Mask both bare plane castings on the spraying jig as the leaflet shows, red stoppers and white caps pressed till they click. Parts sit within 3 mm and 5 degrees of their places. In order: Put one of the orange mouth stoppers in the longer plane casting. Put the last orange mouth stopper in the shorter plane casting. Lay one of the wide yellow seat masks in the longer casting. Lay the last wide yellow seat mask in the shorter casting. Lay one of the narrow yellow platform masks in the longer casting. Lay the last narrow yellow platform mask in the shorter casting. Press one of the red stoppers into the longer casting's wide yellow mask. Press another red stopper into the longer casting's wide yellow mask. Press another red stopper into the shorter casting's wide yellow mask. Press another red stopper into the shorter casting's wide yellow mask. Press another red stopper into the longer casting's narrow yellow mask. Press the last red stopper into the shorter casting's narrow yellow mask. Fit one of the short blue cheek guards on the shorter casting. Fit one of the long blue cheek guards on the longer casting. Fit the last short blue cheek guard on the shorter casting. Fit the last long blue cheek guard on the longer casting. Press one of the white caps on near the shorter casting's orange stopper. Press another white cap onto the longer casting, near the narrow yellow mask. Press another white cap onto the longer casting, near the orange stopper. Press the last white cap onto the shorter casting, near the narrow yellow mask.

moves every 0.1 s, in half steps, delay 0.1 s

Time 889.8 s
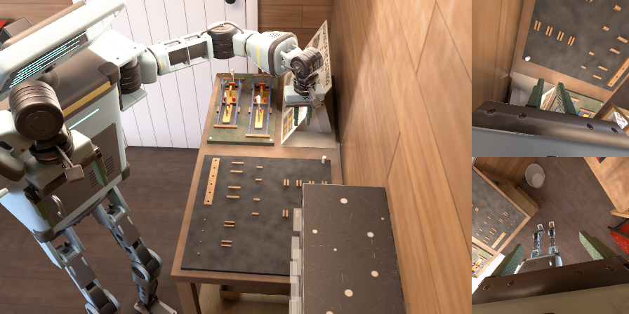C544 R424663387500600500438500421110e359643362 L545738524499600500400499499025e486690571

L569578502502516498500
L551588502502510498500
L535590503500506498500
L519582503500504498500
L509566505
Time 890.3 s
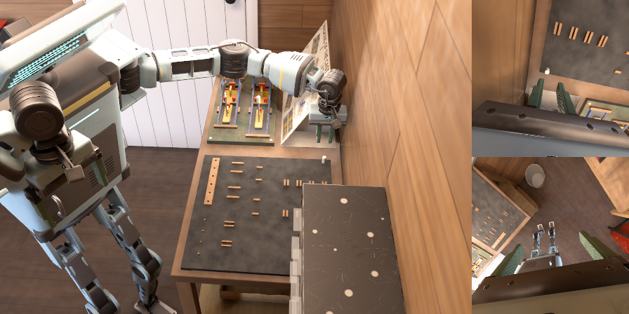C544 R424663387500600500438500421110e359643362 L562758523498600500401498511025e493696554

L505544503
L502526502
L500512500
hold
hold
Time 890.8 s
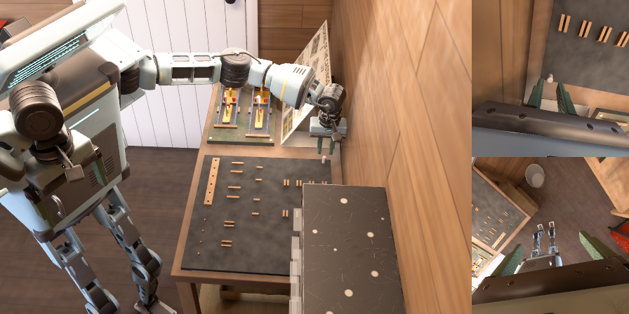C544 R424663387500600500438500421110e359643362 L563769524499600500401499512025e493701551

hold
hold
Re508510497 L500512502e504512512
L502524502
L500536502
L506528497499500496500
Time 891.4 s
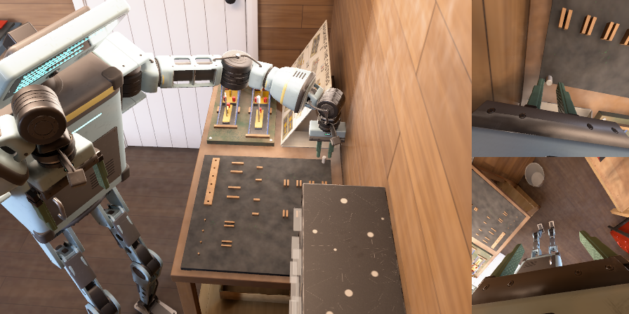C544 R424664387500600500438500421110e361645361 L564773524499600501401499512025e494704551

L498536502
L498526500
L502510500
hold
hold
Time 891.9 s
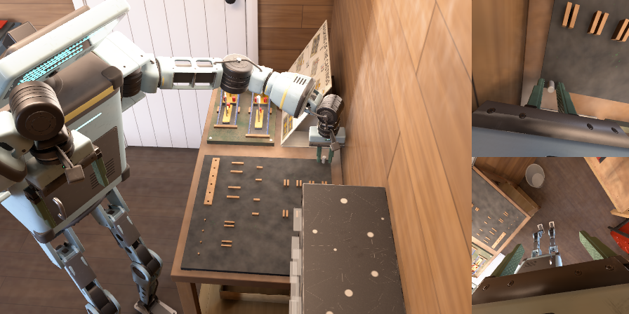C544 R424663387500600500438500421110e360644362 L564779524500600501401500512025e493706550

L498500500500500500475
hold
hold
hold
hold
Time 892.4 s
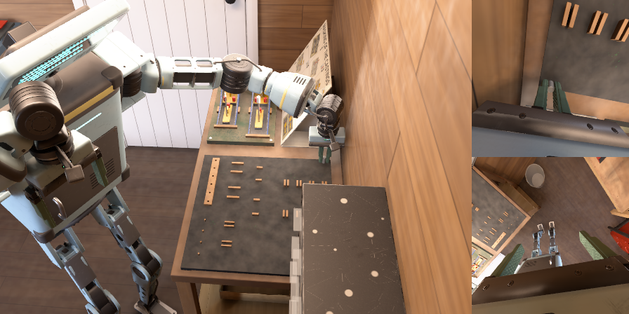C544 R424663387500600500438500421110e360644362 L564779524500600501401500512012e493706550

hold
L500488500
L500470500
L502444500
L500422498
L498404500
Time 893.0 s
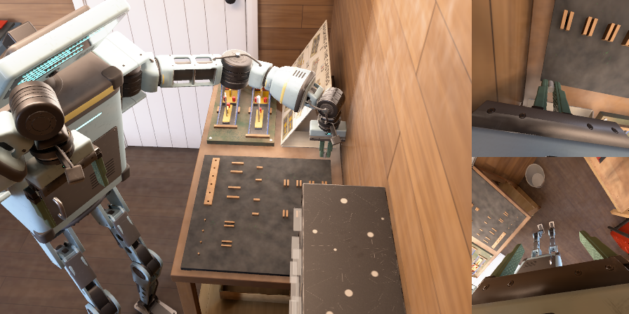C544 R424663387500600500438500421110e360644362 L564770524501600501401500512012e493703552

L494396501
L484400500
L467410499
L443422500500494500500
L421434502500488502500
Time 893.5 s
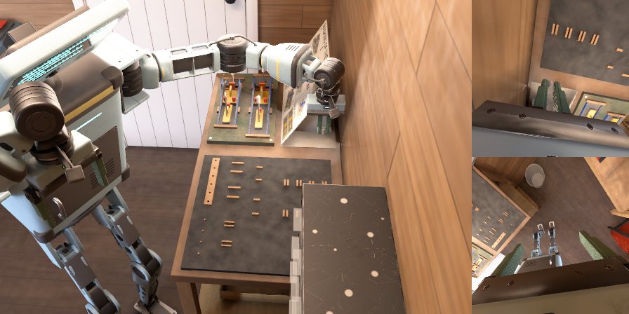C544 R424663387500600500438500421110e360644362 L559744524501600501401501511012e492694560

L407452502500484502500
L399468501498482502500
L393484502498480502500
L391490504498478502500
L391494512500478502500
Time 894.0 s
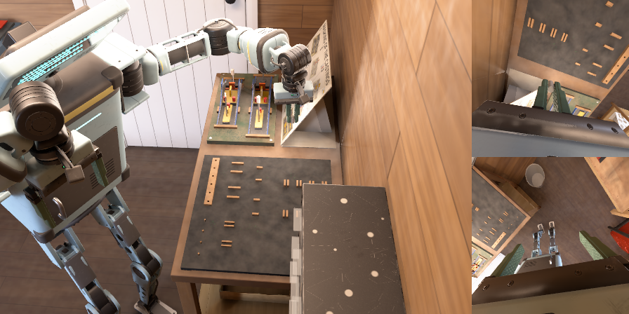C544 R424663387500600500438500421110e360644362 L533734525501600501400501495012e481690578

L392496522500478502500
L396496534498478502500
L402496547499478504500
L412498564499480504500e412486562
L422500576498480502500
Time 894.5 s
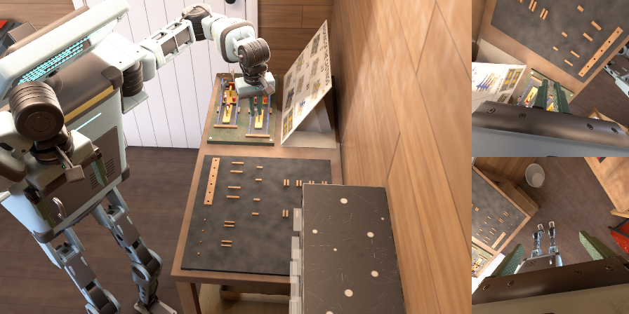C544 R424663387500600500438500421110e360644362 L505732534500600501403501475012e464685595

L434500587498480502500
L445500593500480502500
L454500600500486500500e390490533
L461504601500492500500e391500527
L465508600e403500515
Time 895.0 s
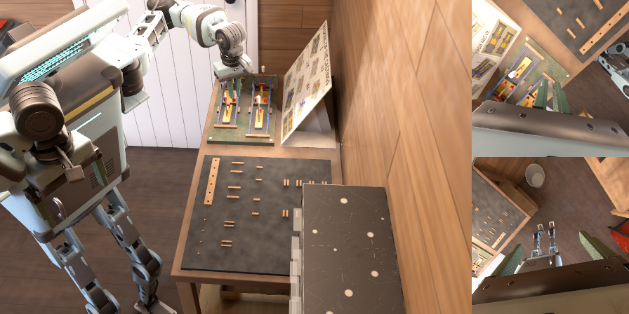C544 R424663387500600500438500421110e360644362 L490732559500600500408500460012e435682609

L466510596e408498510
L470518581e426502503
L476526566e443504500
L486538539e469506499
L496544515e490506500
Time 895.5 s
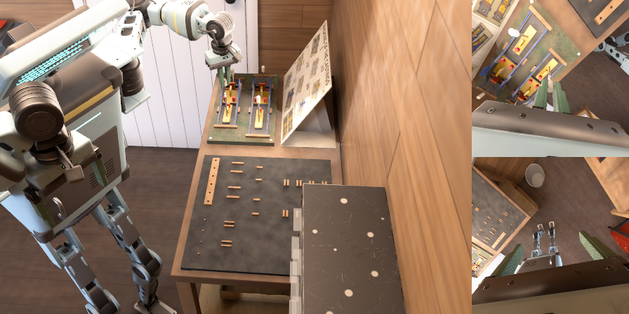C544 R423663387500600500438500421110e360644361 L482737581500600500409500459012e412682611

L501538504e500506500
L500524500
hold
L500502500
hold
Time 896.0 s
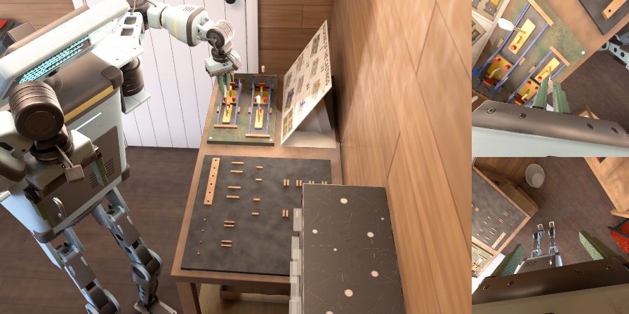C544 R423663387500600500438500421110e360644362 L481744581500600500409500459012e411684611

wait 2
L500502500
L500506500
L500510500
L500512500
L500512500
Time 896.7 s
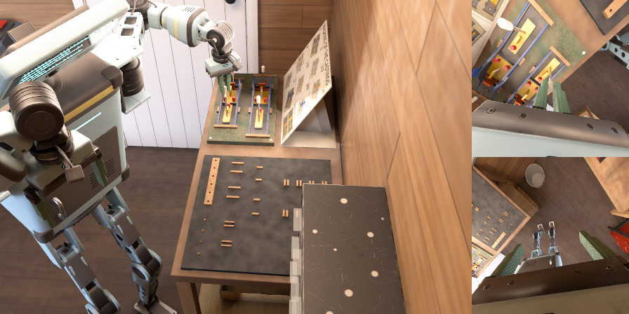C544 R424663387500600500438500421110e360644362 L482745581500600500409500460012e411684611

L500510500
L500510500
L500510500
L500510500
L500510500
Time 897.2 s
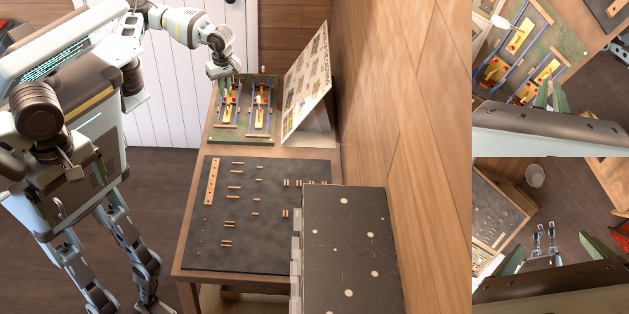C544 R424663387500600500438500421110e360644362 L482748581500600500409500459012e411684611

L500508502
hold
hold
hold
L502502500
L502508500
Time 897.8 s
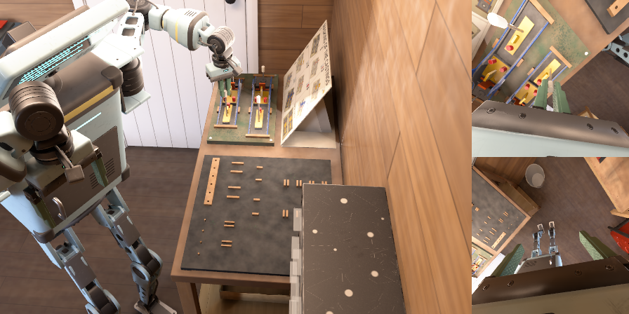C544 R424663387500600500438500421110e360644362 L481750582500600500409500460012e411684611

L500512500
L500514500
L502518502
L502522502e504510499
L502502502
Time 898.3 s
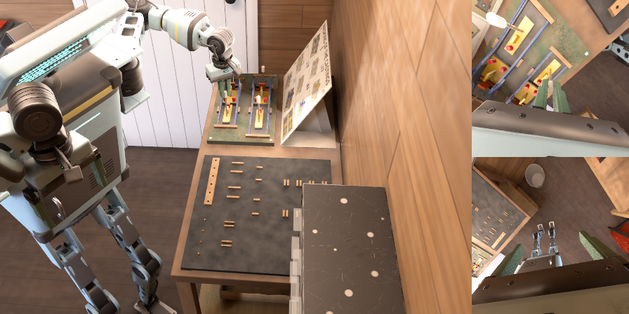C544 R423663387500600500438500421110e360644362 L481750581500600500409500459012e412684611

hold
hold
hold
hold
hold
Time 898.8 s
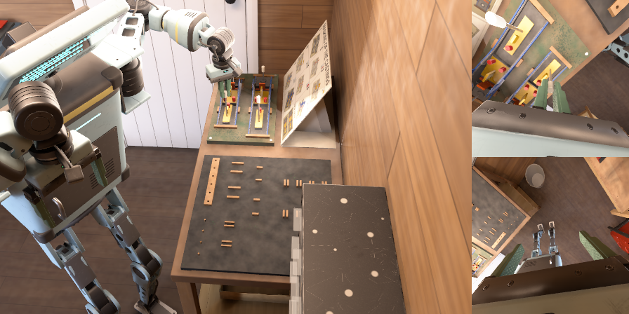C544 R423663387500600500438500421110e360644362 L481751581500600500409500459012e412685611

L502496502
L502494502
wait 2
L502496502502500500510
hold
L500498500500500500500
hold
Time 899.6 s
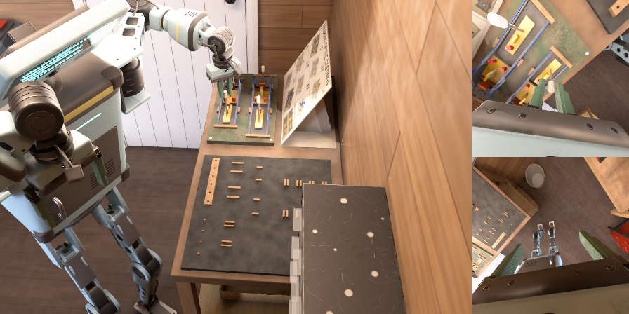C544 R424663387500600500438500421110e360644362 L482750582500600501409500459022e412684611

L500498500
L500494500
L500488500
L500480500
L500462500
L500444498500500500523
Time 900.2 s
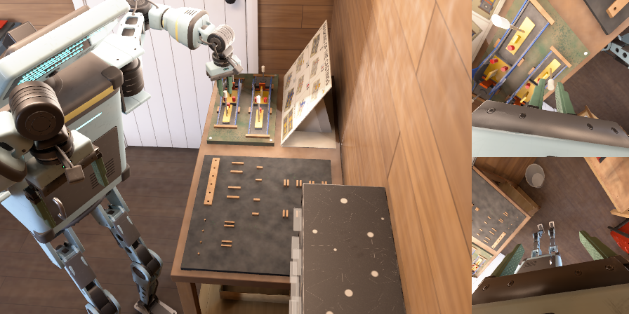C544 R424663387500600500438500421110e360644362 L482748582500600500409500459022e412684611

L499438492
L498444488
L497452482e508496501
L498458474e512500500
L497464466e516496500
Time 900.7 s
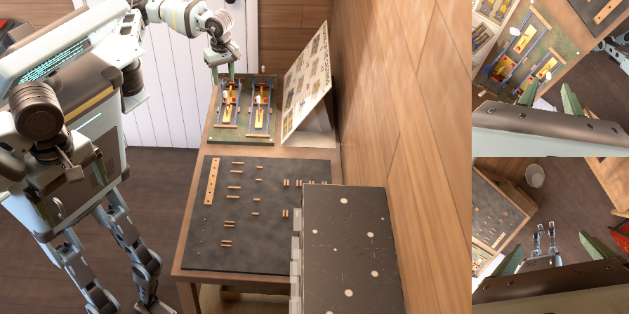C544 R423663387500600500438500421110e360644362 L481733579500600501409500459045e411680611

L496474460e520494499
L495480454e524496500
L497488454
L496502460500500500500
L498516472
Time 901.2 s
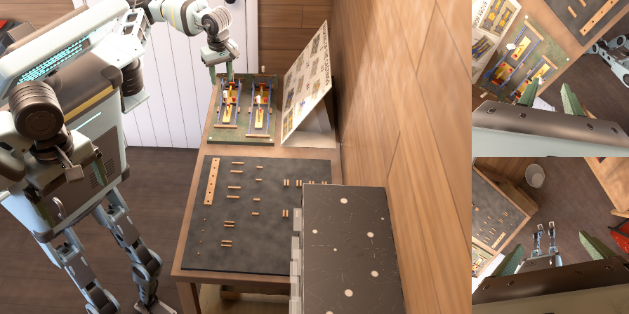C544 R423663387500600500438500421110e360644362 L480726568500600501409500459045e417679611

L500518486
L499516494
L500510498
hold
hold
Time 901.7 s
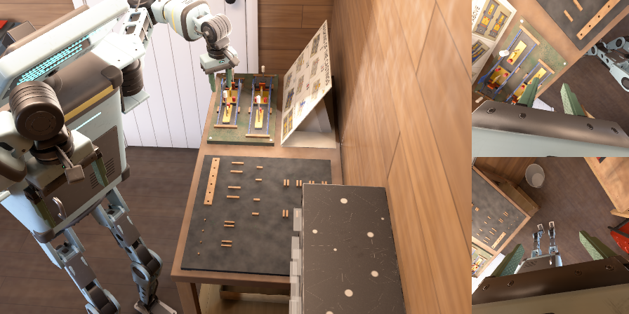C544 R424663387500600500438500421110e360644362 L480730564500600501409500459045e419679611

hold
hold
hold
hold
hold
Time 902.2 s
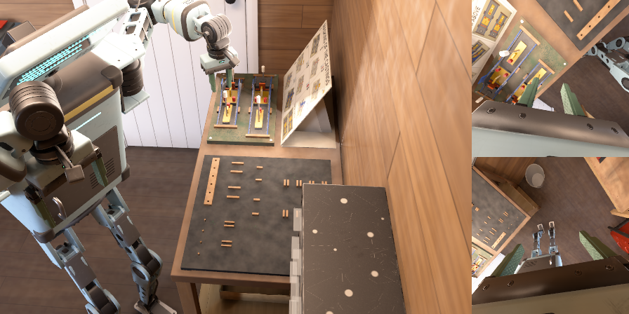C544 R424663387500600500438500421110e360644362 L480730564500600501409500459045e419679611

hold
hold
hold
hold
hold
